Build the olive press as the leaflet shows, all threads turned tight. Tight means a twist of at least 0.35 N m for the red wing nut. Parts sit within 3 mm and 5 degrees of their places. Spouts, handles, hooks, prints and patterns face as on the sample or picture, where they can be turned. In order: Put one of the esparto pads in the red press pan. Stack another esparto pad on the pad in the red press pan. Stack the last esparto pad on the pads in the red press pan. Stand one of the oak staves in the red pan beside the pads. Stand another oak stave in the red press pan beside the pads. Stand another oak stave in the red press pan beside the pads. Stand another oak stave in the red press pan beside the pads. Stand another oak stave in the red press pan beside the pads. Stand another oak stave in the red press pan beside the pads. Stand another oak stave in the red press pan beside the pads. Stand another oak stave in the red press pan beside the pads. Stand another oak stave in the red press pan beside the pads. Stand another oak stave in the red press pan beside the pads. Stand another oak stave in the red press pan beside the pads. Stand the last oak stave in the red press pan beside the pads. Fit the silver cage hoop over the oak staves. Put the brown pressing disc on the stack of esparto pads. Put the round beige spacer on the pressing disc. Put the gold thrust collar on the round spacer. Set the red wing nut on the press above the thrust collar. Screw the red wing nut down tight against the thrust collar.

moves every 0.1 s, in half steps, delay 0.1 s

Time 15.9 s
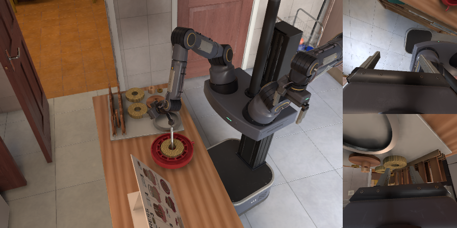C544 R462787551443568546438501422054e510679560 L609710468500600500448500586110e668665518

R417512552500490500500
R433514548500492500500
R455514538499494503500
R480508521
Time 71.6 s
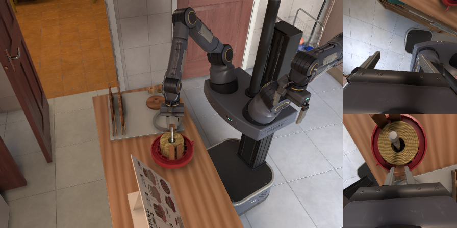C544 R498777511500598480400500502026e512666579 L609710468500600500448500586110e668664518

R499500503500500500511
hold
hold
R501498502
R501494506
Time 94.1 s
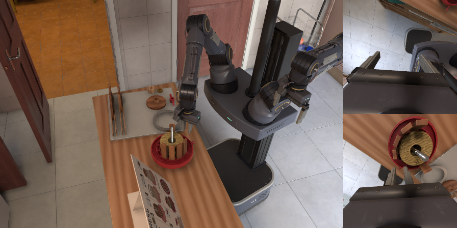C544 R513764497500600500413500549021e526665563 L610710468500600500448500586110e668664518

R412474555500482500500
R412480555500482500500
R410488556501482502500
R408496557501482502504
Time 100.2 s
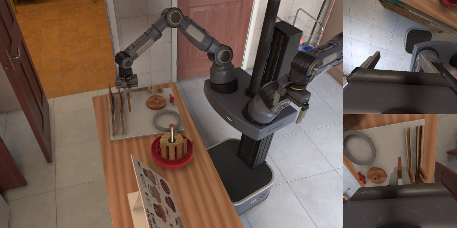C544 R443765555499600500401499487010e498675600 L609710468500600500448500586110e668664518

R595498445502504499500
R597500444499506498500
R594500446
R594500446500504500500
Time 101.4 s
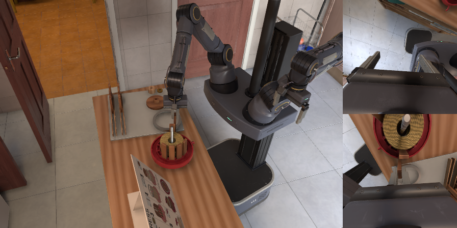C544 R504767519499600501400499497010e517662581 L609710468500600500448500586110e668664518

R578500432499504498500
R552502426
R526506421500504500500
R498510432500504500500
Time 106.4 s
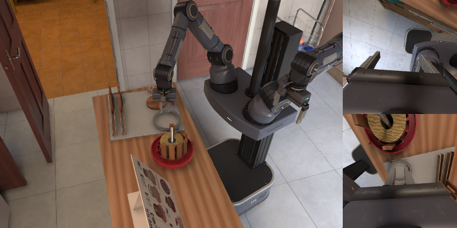C544 R487762528500600500400500495025e515662588 L609710468500600500448500586110e668664518

R414508563500494500500
R415512565500494500500
R417516564501494502500
R418518561501494502500
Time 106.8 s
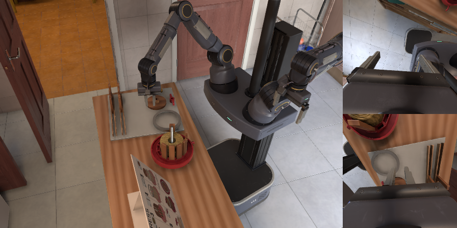C544 R468764541501600500400500490025e509665595 L609710468500600500448500586110e668664518

R415520565500494500500
R417518564500494500500
R419518563501494502500
R416518562501494502500
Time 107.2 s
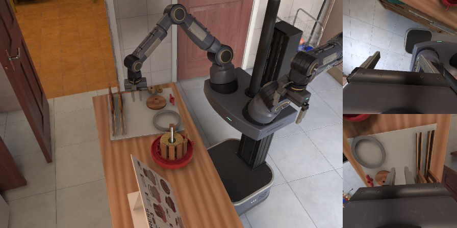C544 R450768555501600500401501486025e502670600 L609710468500600500448500586110e668664518

R418518561498494501500
R415520565498494501500
R423522558501494502500
R441520546501496502500
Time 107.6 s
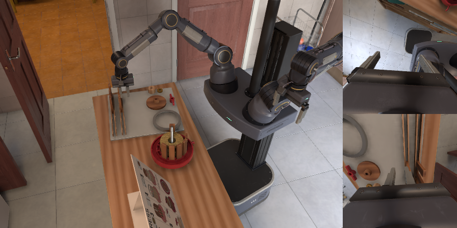C544 R432773568500600500402500481025e495679603 L609710468500600500448500586110e668664518

R461514529
R483504514
R498500504
hold
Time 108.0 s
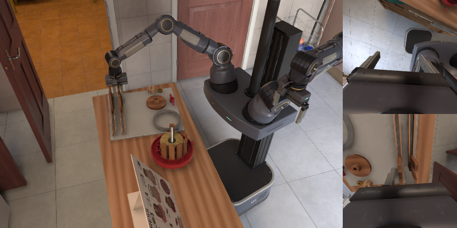C544 R425775574500600500402500480025e490686604 L609710468500600500448500586110e668664518

hold
R503498501500498500500
hold
R500510500500500500500
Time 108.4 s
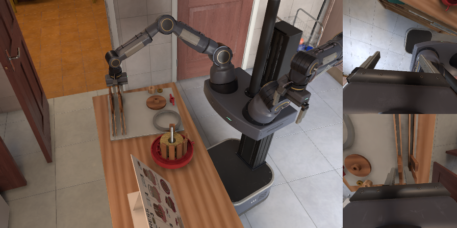C544 R425775574500600500402500479025e490686605 L609710468500600500448500586110e668664518

R500526500500502500500
R502534499
R503530501500502500500
R503520501
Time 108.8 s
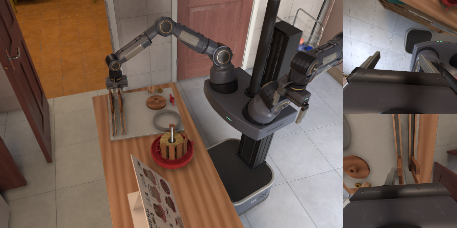C544 R425781573500600500402500480025e489688604 L609710468500600500448500586110e668664518

R503510501
hold
hold
R500498500500500500475
hold
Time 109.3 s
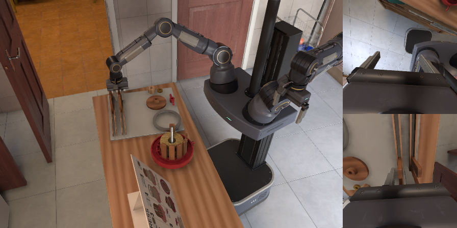C544 R425783573500600500402500481025e488690604 L609710468500600500448500586110e668664518

hold
hold
hold
hold
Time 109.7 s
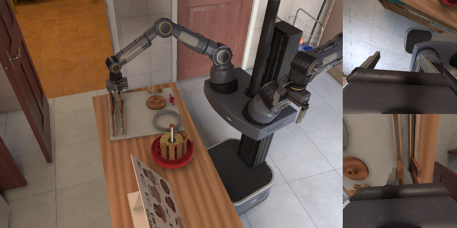C544 R425783573500600500402500480011e488690604 L609710468500600500448500586110e668664518

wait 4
R504498500
hold
hold
hold
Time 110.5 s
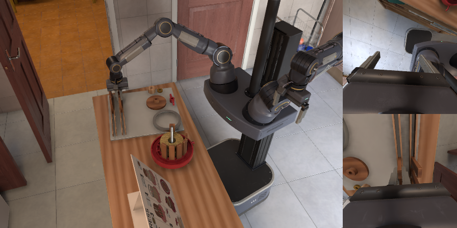C544 R425783573500600500402500481010e488689604 L609710468500600500448500586110e668664518

R502474499
R502448499
R503430498
R508432491
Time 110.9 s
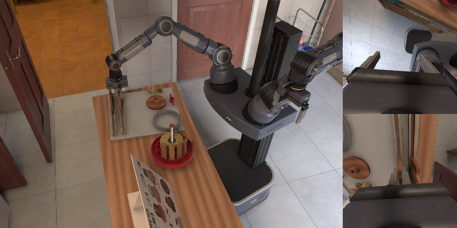C544 R425778573500600500402500480010e490687604 L609710468500600500448500586110e668664518

R525456460500496500500
R544480428500492500500
R556494413500490500500
R558496412500492500500
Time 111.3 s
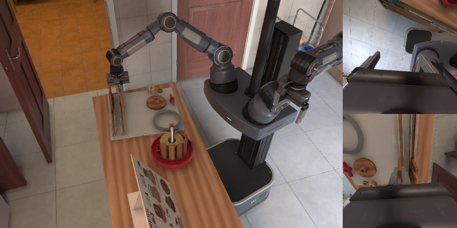C544 R430769565500600500403500478010e493681601 L609710468500600500448500586110e668664518

R558496412500492500500
R557496410500492500500
R556498408498490501500
R556498413498490501500
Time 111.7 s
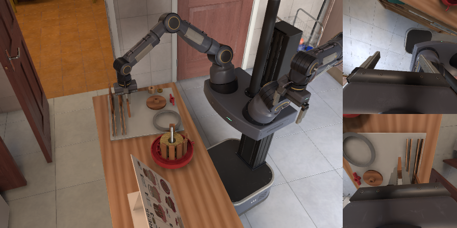C544 R442768545500600500404500472010e496679592 L609710468500600500448500586110e668664518

R556496413500492500500
R558496409499492498500e507510452
R555498411499492498500
R557498410500490500500
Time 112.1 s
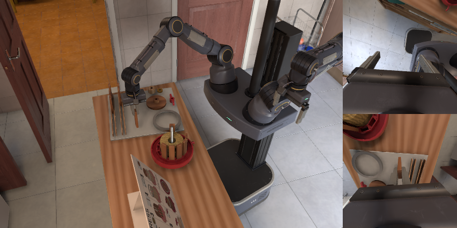C544 R453768526500600500406500465010e498679583 L609710468500600500448500586110e668664518

R557498410500490500500
R557498410498492501500
R557498410498492501500
R558500412500490500500
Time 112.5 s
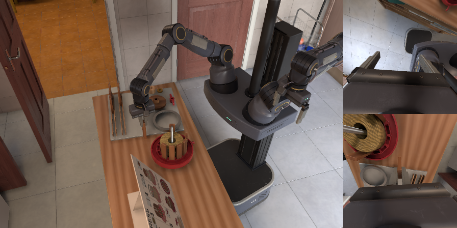C544 R465768506500600500409500459010e501682570 L609710468500600500448500586110e668664518

R557502426500492500500
R557506442498492501500
R551508464498494501500
R545510479499496498500
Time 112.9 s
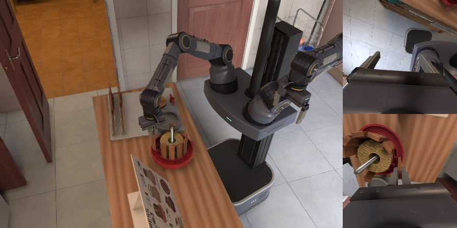C544 R477768490500600500411500454010e506686558 L609710468500600500448500586110e668664518

R526508492
R509502499
hold
hold
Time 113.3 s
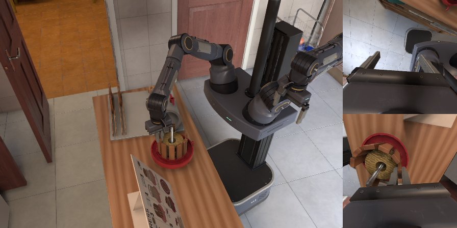C544 R483770486500600500412500452010e508686556 L609710468500600500448500586110e668664518

hold
hold
R499498503
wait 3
R499502503
R499506503
R498508504
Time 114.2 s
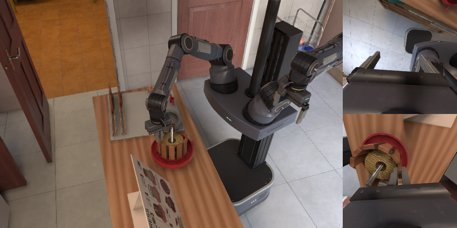C544 R483770486501600500412500452010e508686556 L609710468500600500448500586110e668664518

R499508503
R501508502
R501508502
R501508502
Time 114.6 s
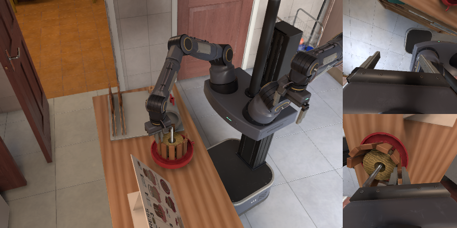C544 R482772486501600500412500452010e507687556 L609710468500600500448500586110e668664518

R501508502
R501508502
R501508502
R501508502
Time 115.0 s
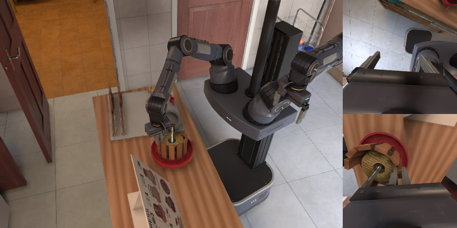C544 R482775486500600500412500452010e507688555 L609710468500600500448500586110e668664518

R501508502
R501506502
hold
hold
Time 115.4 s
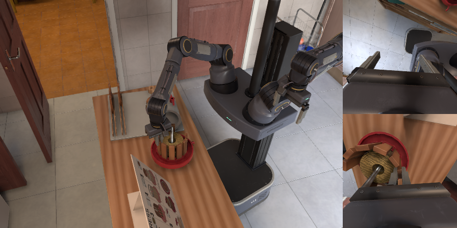C544 R482776486500600500412500452010e507688555 L609710468500600500448500586110e668664518

R499502503500500500511
hold
hold
hold
hold
